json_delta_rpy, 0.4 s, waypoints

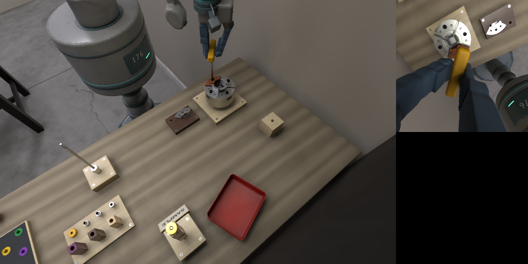R 482 -19 202, -1 0 -100, -93 -36 1, 16. Base. Camera 721 -476 621, -29 42 -86, 88 47 -7

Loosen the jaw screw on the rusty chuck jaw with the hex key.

{"arm": {"position": {"x": 0.9, "y": 7.6, "z": 0.2}, "rotation": {"roll": 0.3, "pitch": 0.3, "yaw": -51.3}, "grip": 0.00}, "base": {"forward": 0.9, "left": -0.5, "turn_left": 0.0}}
